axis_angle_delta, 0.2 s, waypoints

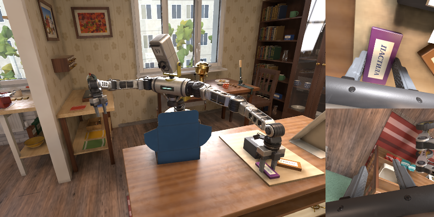R 476 -313 164, 0 9 -100, -100 -1 0, 50. L 345 711 28, 0 0 -100, -68 73 0, 49. Base. Camera 1216 714 636, -77 -53 -36, -55 83 -4

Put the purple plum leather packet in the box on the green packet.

right position: 0.0 0.0 0.0
left position: 0.0 0.0 3.4; rotation: -0.13 -0.64 -0.76 0.1; gripper: 3.9
base: 0.0 0.0 0.0
